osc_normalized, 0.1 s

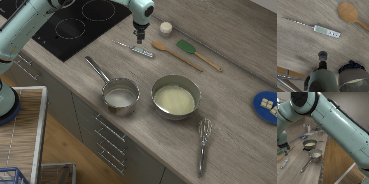R 558 -640 1021, 0 1 -100, 0 -100 -1, 40. Camera -395 -510 1973, 58 -9 -81, -8 -100 5

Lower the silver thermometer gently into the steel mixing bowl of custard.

[0.066, -0.013, -0.064, 0.000, 0.000, 0.000, -1.00]
